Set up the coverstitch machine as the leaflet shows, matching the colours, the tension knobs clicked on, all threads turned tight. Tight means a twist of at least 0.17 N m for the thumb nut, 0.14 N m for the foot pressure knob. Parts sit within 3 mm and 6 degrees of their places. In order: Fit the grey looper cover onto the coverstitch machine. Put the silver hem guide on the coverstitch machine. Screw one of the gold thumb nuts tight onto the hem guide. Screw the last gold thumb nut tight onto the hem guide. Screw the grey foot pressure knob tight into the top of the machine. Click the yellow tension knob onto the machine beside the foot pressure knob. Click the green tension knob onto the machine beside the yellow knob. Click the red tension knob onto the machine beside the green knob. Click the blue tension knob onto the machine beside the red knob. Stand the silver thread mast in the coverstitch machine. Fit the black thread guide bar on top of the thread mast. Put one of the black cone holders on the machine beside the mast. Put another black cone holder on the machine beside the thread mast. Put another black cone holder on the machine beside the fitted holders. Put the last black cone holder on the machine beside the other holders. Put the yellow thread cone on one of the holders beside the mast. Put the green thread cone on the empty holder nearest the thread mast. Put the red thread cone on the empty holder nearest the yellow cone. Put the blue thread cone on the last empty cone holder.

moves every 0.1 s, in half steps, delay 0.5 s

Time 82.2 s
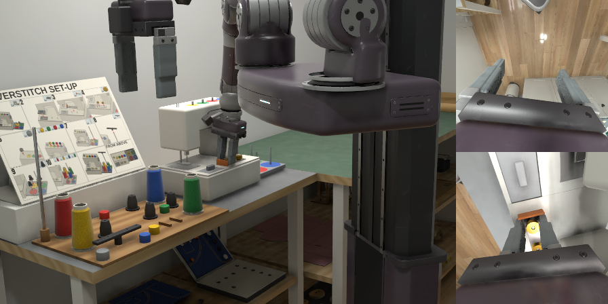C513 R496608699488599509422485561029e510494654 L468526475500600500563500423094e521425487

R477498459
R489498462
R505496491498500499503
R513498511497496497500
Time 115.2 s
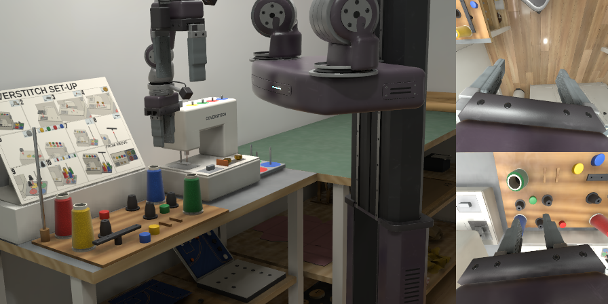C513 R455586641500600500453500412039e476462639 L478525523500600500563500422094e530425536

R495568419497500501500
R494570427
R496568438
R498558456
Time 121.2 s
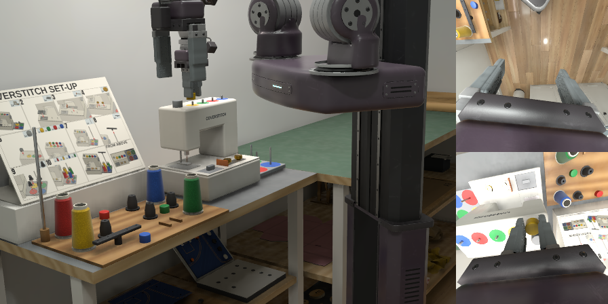C513 R472556694499600499439499421025e502444663 L478525523500600500563500422094e530424536

hold
R503498499
hold
R501502498
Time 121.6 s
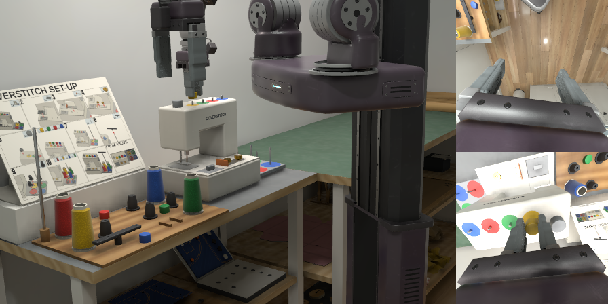C513 R473558703499600500438499421025e501447669 L478525524500600500563500422094e530424536

R500504496499500497500
R501506496
R501508498
R503510499
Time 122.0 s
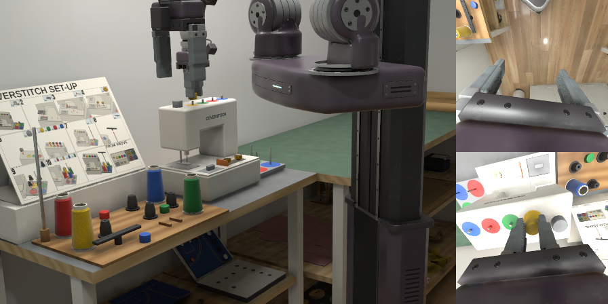C513 R473558703499600500438500421025e501447669 L478525523500600500563500422094e530424536

R503510497
R503510499
R501510498
R501510498
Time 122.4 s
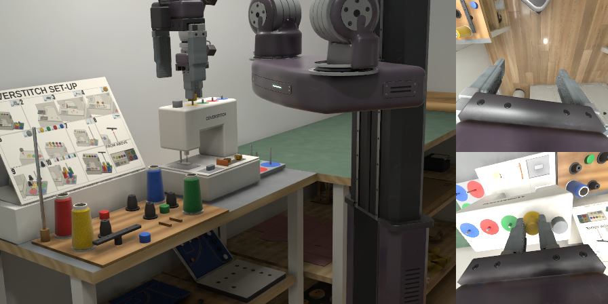C513 R472560703501600500438500421025e500448670 L478525523500600500563500422094e530424536

R503510499
R503516499
R503520499
R501524498
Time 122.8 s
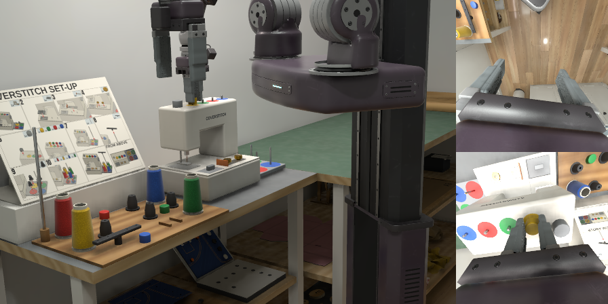C513 R472562703501600499438500421025e499450671 L478525523500600500563500422094e530424536

R501528498
R499502504500500500500
R500498500498500499500
hold
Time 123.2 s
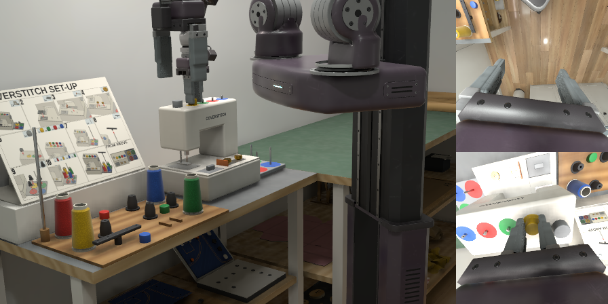C513 R472563703500600500438500421025e499450671 L478526523500600500563500422094e529424536

hold
hold
hold
R500498500500500500510
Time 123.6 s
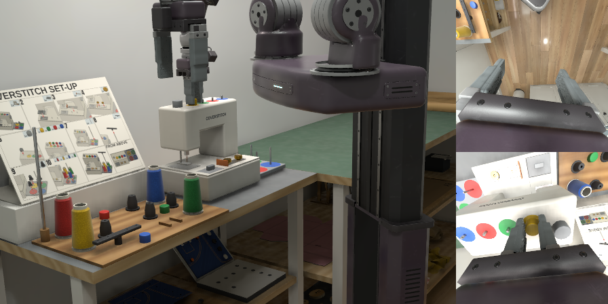C513 R472563703500600500439500421025e499450671 L478526523500600500563500422094e530424536

R501498498
hold
hold
hold
